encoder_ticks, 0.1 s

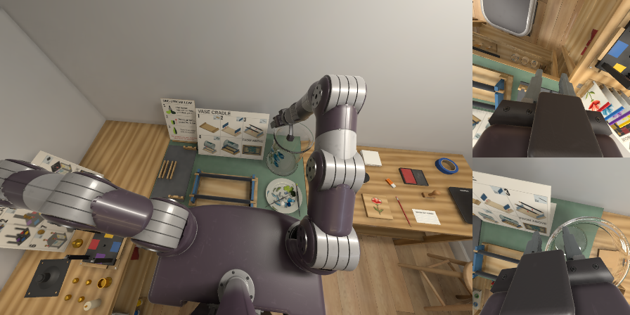R joints -1 57 -6 99 -105 -11 87, 610 -139 318, 46 19 -87, 37 -93 0, 44. L joints 83 54 26 120 -3 -20 110, 93 419 163, 1 0 -100, -17 98 -1, 36. Torso joints 944. Base. Head 6 60. Camera 8 9 1003, 49 5 -87, 10 -100 0
2038,2696,1976,3170,853,1926,3036,44,2990,2668,2341,3412,2018,1821,3296,36,944,0,0,2048,2113,2733

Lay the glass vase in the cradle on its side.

2037,2686,1987,3175,886,1928,3003,44,2991,2668,2341,3411,2018,1821,3296,36,944,0,0,2048,2112,2731
